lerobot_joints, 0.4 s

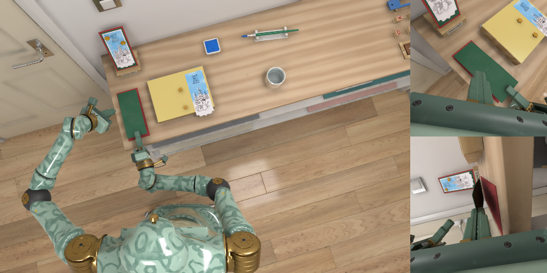R joints 48 -6 -94 73 -25 -83 -146, 505 153 34, 96 26 -7, -7 -2 -100, 1. L joints 55 49 -41 102 -136 83 -27, 579 235 135, 46 -40 -80, -65 -76 1, 0. Torso joints 305. Base. Camera 251 -137 1471, 16 0 -99, -2 -100 -1
{"right_j1.pos": 47.9, "right_j2.pos": -6.3, "right_j3.pos": -93.9, "right_j4.pos": 72.7, "right_j5.pos": -25.0, "right_j6.pos": -83.2, "right_j7.pos": -146.0, "right_grip.pos": 0, "left_j1.pos": 54.9, "left_j2.pos": 49.1, "left_j3.pos": -41.3, "left_j4.pos": 102.0, "left_j5.pos": -136.0, "left_j6.pos": 82.6, "left_j7.pos": -27.2, "left_grip.pos": 0, "t1.pos": 305.2, "forward.pos": 0.0, "left.pos": 0.0, "turn_left.pos": 0.0}

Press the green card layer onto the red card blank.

{"right_j1.pos": 47.1, "right_j2.pos": -7.2, "right_j3.pos": -95.0, "right_j4.pos": 68.8, "right_j5.pos": -26.8, "right_j6.pos": -81.9, "right_j7.pos": -143.3, "right_grip.pos": 0, "left_j1.pos": 59.6, "left_j2.pos": 37.3, "left_j3.pos": -47.1, "left_j4.pos": 81.8, "left_j5.pos": -135.9, "left_j6.pos": 78.5, "left_j7.pos": -37.0, "left_grip.pos": 0, "t1.pos": 305.1, "forward.pos": 0.0, "left.pos": 0.2, "turn_left.pos": 0.0}
